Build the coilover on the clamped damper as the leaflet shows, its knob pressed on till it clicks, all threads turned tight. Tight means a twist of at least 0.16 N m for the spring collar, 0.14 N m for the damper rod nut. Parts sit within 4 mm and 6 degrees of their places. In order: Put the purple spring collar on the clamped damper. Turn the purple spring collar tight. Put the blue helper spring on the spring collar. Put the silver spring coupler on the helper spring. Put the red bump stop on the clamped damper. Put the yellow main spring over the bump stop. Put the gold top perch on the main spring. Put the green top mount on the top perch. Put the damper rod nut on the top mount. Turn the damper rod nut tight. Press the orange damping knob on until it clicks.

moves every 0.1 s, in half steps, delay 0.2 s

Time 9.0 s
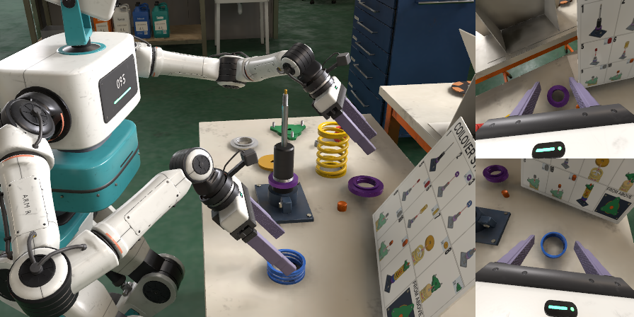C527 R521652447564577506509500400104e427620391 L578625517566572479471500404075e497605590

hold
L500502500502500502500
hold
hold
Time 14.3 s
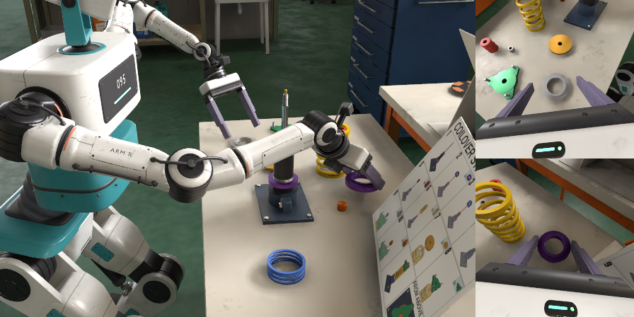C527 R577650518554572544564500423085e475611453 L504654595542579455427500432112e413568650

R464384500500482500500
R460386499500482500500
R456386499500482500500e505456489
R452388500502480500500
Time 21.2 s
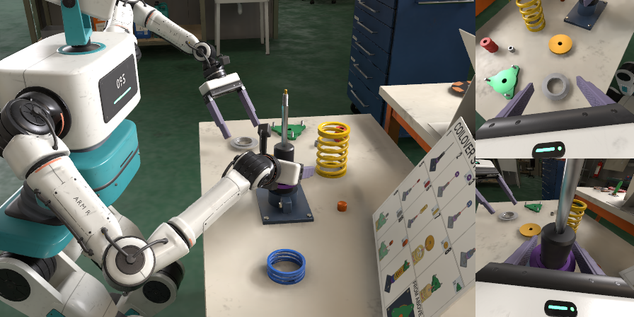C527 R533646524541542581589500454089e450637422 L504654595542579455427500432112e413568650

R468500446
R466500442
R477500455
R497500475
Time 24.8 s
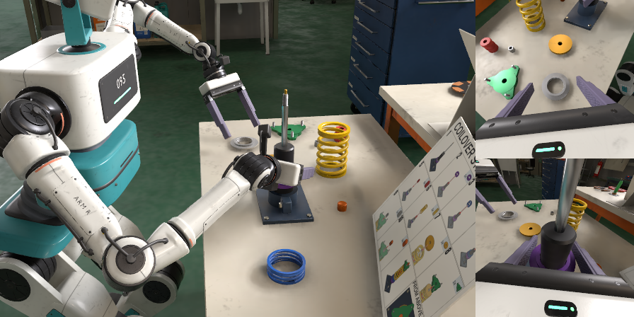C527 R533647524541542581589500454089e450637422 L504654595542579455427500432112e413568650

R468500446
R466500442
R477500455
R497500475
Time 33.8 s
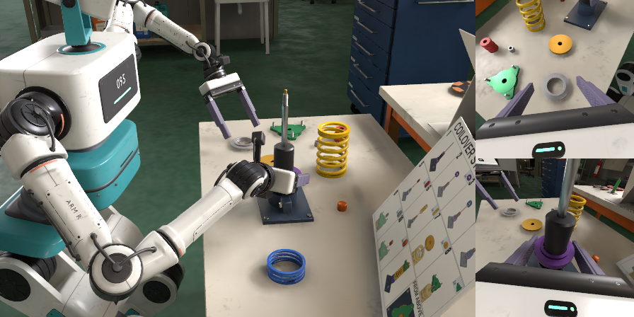C527 R530648518542542581589500454089e445637416 L504654595542579455427500432112e413568650

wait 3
R502500498500504500490
R504500498500510500500
R506502497500520500500
R507502495500526500500
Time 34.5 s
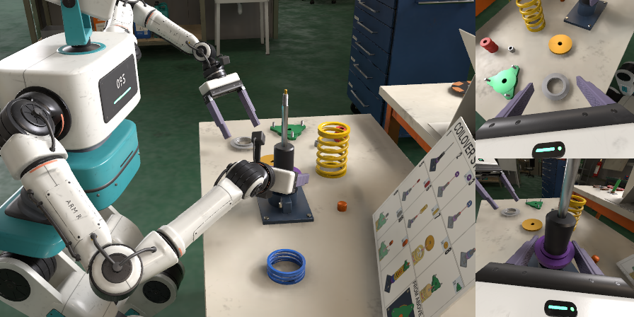C527 R530648518542542580589500454085e445637416 L504654595542579455427500432112e413568650

R505502491500532500500
R507500491500538500500
R507500493500532500500
R505500494502526500500
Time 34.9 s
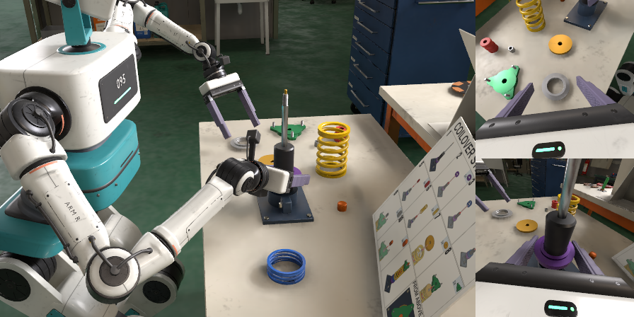C527 R531648517553542574582500442086e443639417 L504654595542579455427500432112e413568650

R506500497502518500500
R506500501
hold
hold
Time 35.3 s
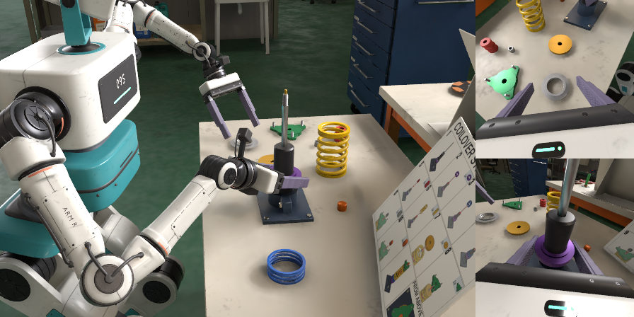C527 R531648516563542565572500430085e439644420 L504654595542579455427500432112e413568650

R500500500500500500500
hold
hold
hold
R502500500500500500517
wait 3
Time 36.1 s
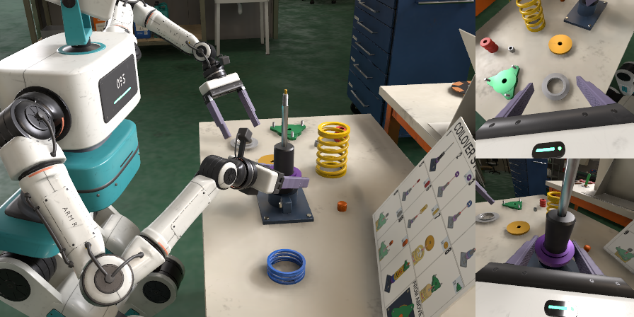C527 R531648516563542565572500430085e439644420 L504654595542579455427500432112e413568650

R500500502
hold
R498498500500502500500
R498494496500504500500
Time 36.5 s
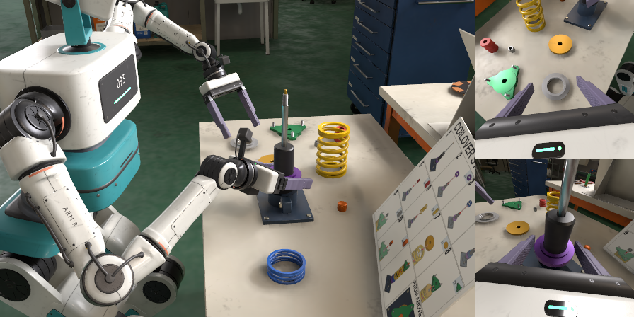C527 R531648516563542565572500430102e440644420 L504654595542579455427500432112e413568650

R495486491500506500500
R486474484
R477468475500502502500
R472466465500504502500
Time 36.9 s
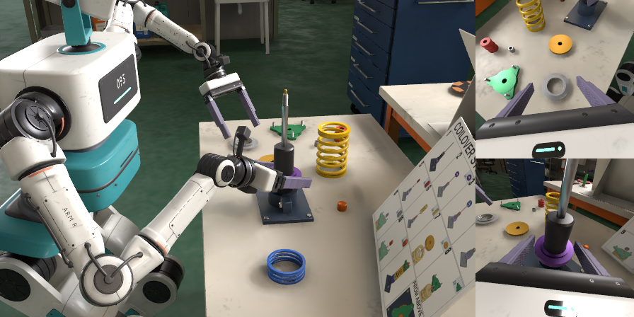C527 R531646515565542563570500428102e439645421 L504654595542579455427500432112e413568650

R470468450498506504500
R471476434497512508500
R475486423494520513500
R480496413492526517500
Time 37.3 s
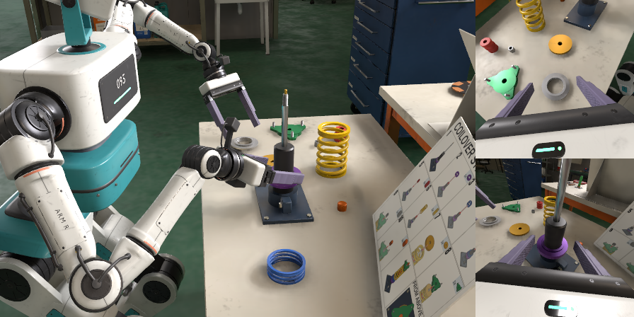C527 R525639507567544561567500426102e436642414 L504654595542579455427500432112e413568650

R485504406492530519500
R489512402490534521500
R491516400489536523500
R493518401489536523500
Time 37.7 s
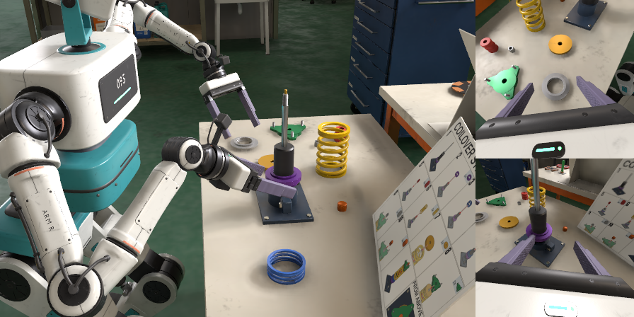C527 R520637488571554545552504415102e431639407 L504654595542579455427500432112e413568650

R495524401490534521500
R501530403490532519500
R504534412492528517500
R508538426494522513500
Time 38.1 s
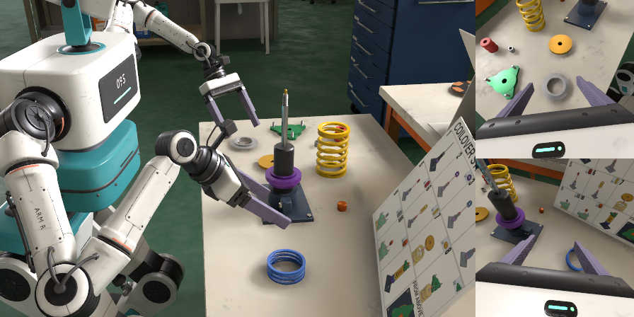C527 R518641466570568522527503404102e429634402 L504654595542579455427500432112e413568650

R510538445495514509500
R510530465495508506500
R508520483
hold
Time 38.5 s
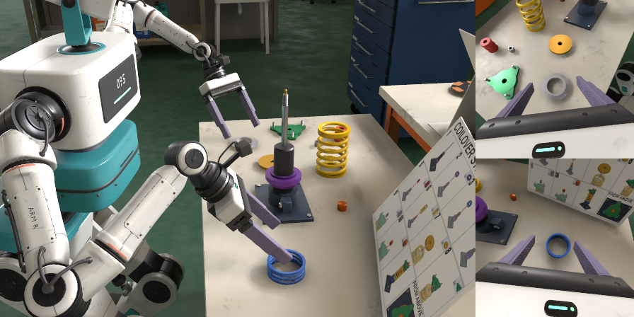C527 R520649449565576507510501401102e427632399 L504654595542579455427500432112e413568650

hold
hold
R506510501
R512520501
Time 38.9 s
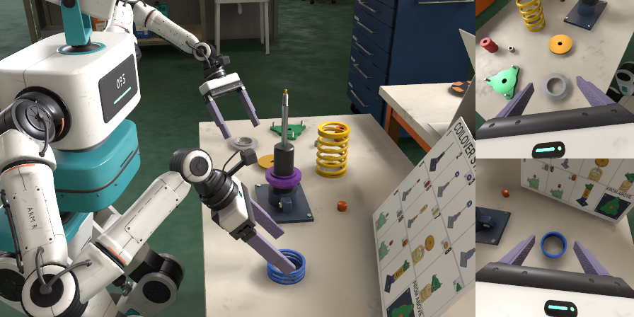C527 R521652447564577505509500400102e426633399 L504654595542579455427500432112e413568650

R514530502
R514534502
R508530501
R502518500
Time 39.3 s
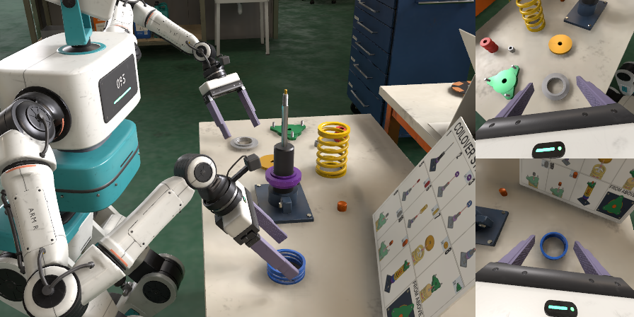C527 R523656447564577505509500400102e426634400 L504654595542579455427500432112e413568650

R500508500
hold
hold
hold
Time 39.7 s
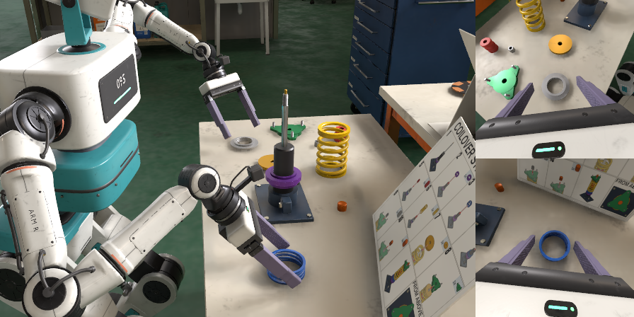C527 R524661447564577506509500400102e425635401 L504654595542579455427500432112e413568650

R500498500500500500465
hold
hold
hold
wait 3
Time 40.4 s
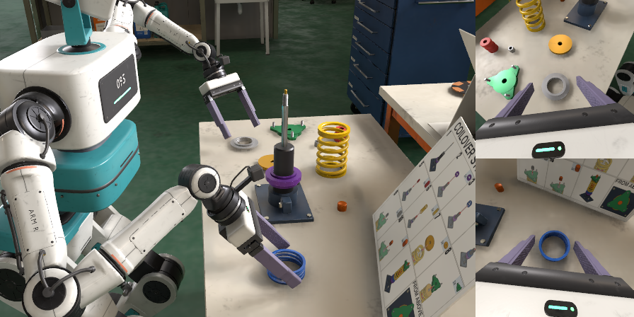C527 R524660447564577505509500400101e425635401 L504654595542579455427500432112e413568650

hold
R500496502
R500488504
R501466510
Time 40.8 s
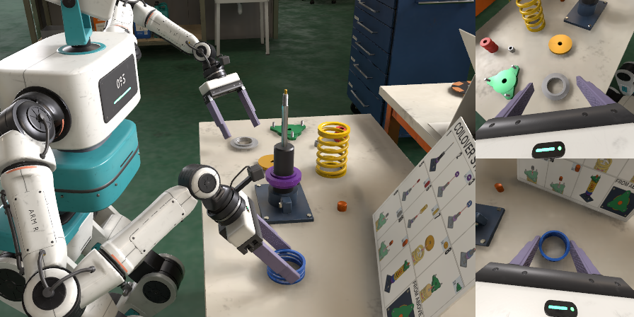C527 R524660447564577505509500400076e425635401 L504654595542579455427500432112e413568650

R504440521502498498500
R504418533502494500500
R503400543500492500500
R504390551500490500500
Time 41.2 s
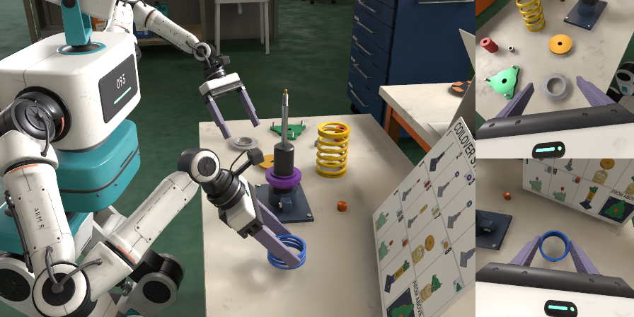C527 R524651451564576507510501401076e429634402 L504654595542579455427500432112e413568650

R504388553500488500500
R504390553500488500500e577424517
R504390557500488500500e568398504
R503390559500486500500e556384500
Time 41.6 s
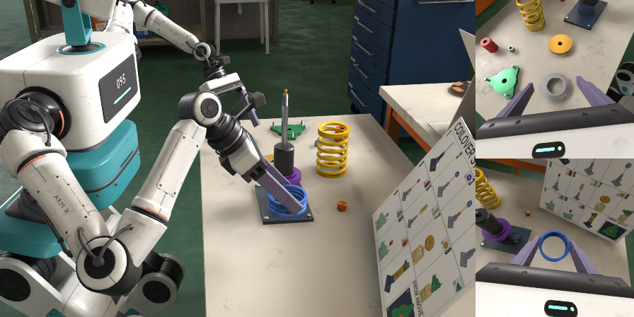C527 R525626462563577512518500402076e447625407 L504654595542579455427500432112e413568650

R505392563502486498500e549386514
R506396567502486498500e540390521
R506400573500486498500e540400539
R505410583500488498500e535410548
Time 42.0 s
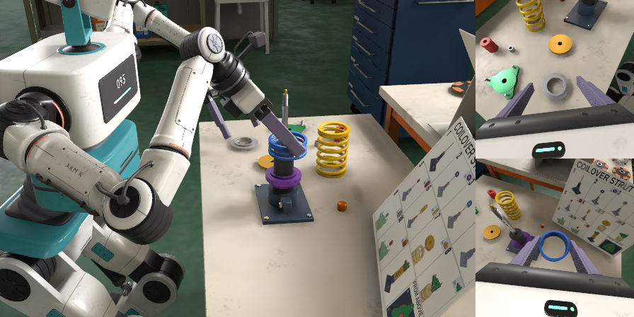C527 R526603476562577518528500404076e460601409 L504654595542579455427500432112e413568650

R503428593502488498500e530418556
R505448597502490498500
R505470597
R505488581500496498500
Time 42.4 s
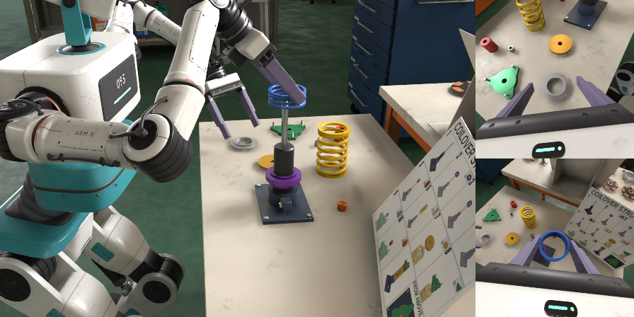C527 R527585495560577524537500407076e468580420 L504654595542579455427500432112e413568650

R504498557
R503502530
hold
hold
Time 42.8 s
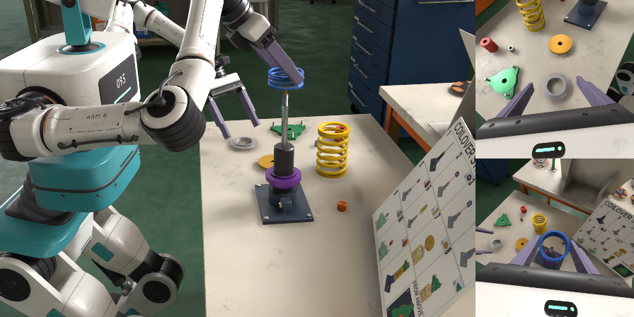C527 R528582511559576525539500408076e473574433 L504654595542579455427500432112e413568650

hold
hold
R500512500 L504510496
R500528500 L509520491
